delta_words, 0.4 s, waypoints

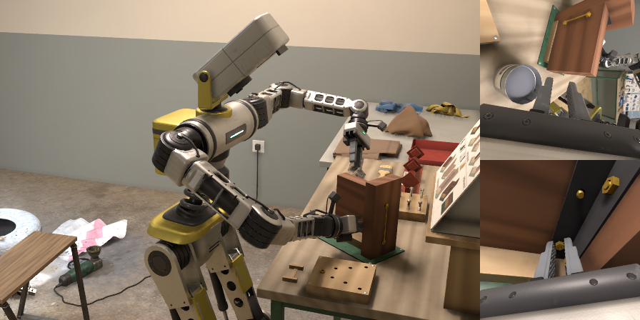R 375 775 1592, 86 24 46, 51 -49 -70, 16. L 378 660 1848, -17 64 -75, -57 -68 -45, 24. Base. Camera 1667, 0 33 94, 100 0 0

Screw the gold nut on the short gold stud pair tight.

R down 2 away 2 tipnear 36 tipright 26 open 1 L down 1 B500500500
